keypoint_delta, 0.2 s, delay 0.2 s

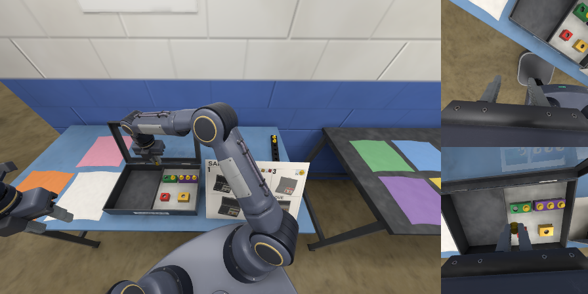R -290 548 392, 0 100 0, 100 0 -2, 12. L -434 419 104, 0 100 0, 91 0 42, 50. Base. Head -24 49. Camera 750, 0 75 66, 100 0 0

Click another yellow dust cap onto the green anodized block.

R500560499512500500488500501 B500500500
